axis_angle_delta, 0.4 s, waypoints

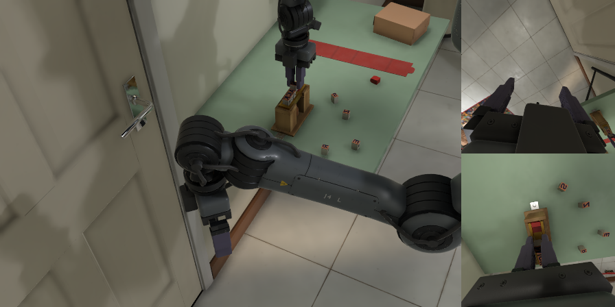R 231 -511 917, 0 0 -100, -71 71 0, 17. L 563 -14 1054, 0 0 -100, 0 -100 0, 94. Base. Camera 616 544 1806, -12 -69 -72, -96 26 -9

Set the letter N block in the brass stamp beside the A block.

right position: -0.1 0.1 -0.8; gripper: 0.0
base: 0.0 0.0 0.0
